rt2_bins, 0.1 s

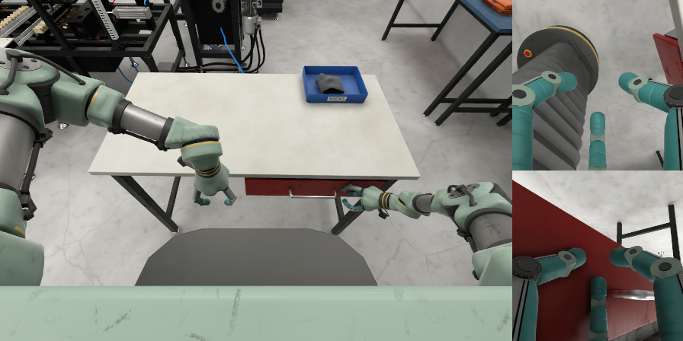R 493 -376 693, 48 49 -72, -43 85 29, 30, tips 0 -22 146, 19 12 146, -20 13 147. L 376 112 930, 0 1 -100, 100 0 0, 49, tips 0 33 147, 28 -16 147, -28 -16 147. Base. Head 0 57. Camera 94 -2 1510, 54 0 -84, 0 -100 0

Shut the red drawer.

0 129 128 128 128 128 128 196 128 128 128 128 128 128 128 128 128 128 128 128 128 128 128 167 128 128 128 128 128 128 128 128 128 128 128 128 128 128
